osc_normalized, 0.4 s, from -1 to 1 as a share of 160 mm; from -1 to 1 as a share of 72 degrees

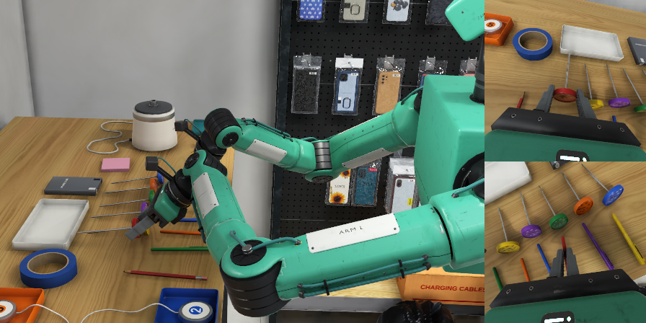R 669 -242 48, 47 -9 -88, -21 -98 -1, 7. L 740 -52 55, 73 1 -68, 1 -100 0, 43. Camera 415 1143 750, 7 -91 -40, -100 -9 2

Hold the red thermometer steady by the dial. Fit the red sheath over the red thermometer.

[0.311, 0.141, 0.268, 0.132, -0.014, -0.102, 0.99, -0.278, 0.054, 0.370, 0.025, -0.014, -0.141, 0.39]
